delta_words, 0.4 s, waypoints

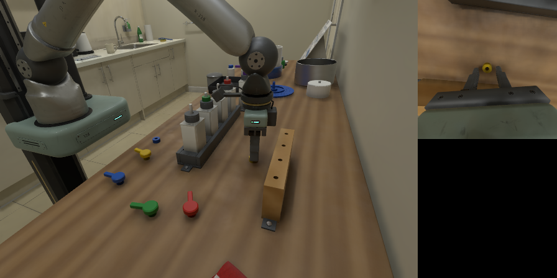R 95 300 460, 1 100 0, 21 0 98, 39. Base. Camera 330, -3 49 87, 100 7 0

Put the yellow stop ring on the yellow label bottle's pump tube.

R left 2 down 16 tipaway 0 close 9 B500500500
